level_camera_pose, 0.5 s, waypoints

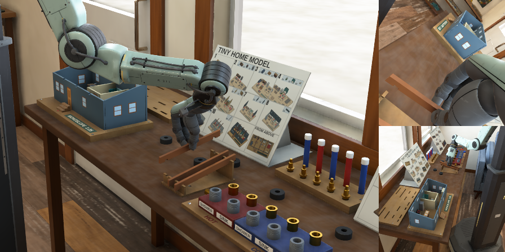R 11 635 1541, 12 98 16, -59 -6 81, 3, tips 20 45 148, 30 67 150, 8 67 150, -13 51 67. Base. Camera 721, 1 36 93, 100 -2 0
R503659635512598516441494581003t500500500i500500500m500500500r500500500 B500500500

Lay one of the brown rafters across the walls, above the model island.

R478646673512598517441494581000t502514495i499493497m500493497r500499500
